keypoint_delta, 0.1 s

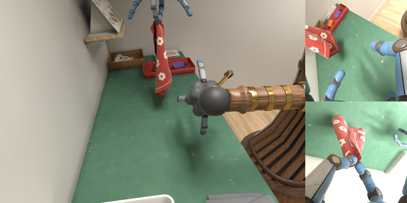R 10 167 970, -4 99 -13, -34 -14 -93, 0, tips 0 -10 179, 141 0 160, -1 9 176, -140 0 160. L 149 434 703, 6 48 87, 100 0 -7, 90, tips 0 55 179, 139 0 161, 0 -55 179, -140 0 160. Base. Camera 644, -5 52 85, 99 10 0

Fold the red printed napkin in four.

R482503487501501504497500496t500505498i500500500m500490494r501500500 L496498494499504497508504500t500500500i501500499m500500500r501500500 B500500500
